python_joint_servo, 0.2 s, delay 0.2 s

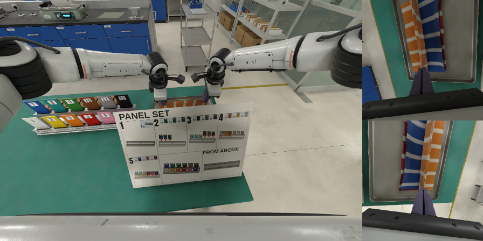R joints 101 15 -127 66 -78 51 -47, 644 -125 78, 30 4 -95, 95 10 30, 2. L joints 94 14 -112 70 -96 64 -23, 621 91 78, 31 4 -95, -94 -11 -31, 2. Torso joints 396. Base. Head 0 52. Camera 145 0 538, 62 0 -79, 0 -100 0
right.servo_j([1.758, 0.261, -2.208, 1.156, -1.357, 0.888, -0.823])
right.gripper.move(0.002)
left.servo_j([1.644, 0.248, -1.959, 1.227, -1.678, 1.108, -0.405])
left.gripper.move(0.002)
torso.move(0.396)
base.move(0.000, 0.000, 0.000)
head.move(0.000, 0.908)

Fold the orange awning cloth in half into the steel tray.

right.servo_j([1.717, 0.285, -2.164, 1.178, -1.402, 0.924, -0.807])
right.gripper.move(0.001)
left.servo_j([1.638, 0.246, -1.991, 1.252, -1.648, 1.095, -0.389])
left.gripper.move(0.001)
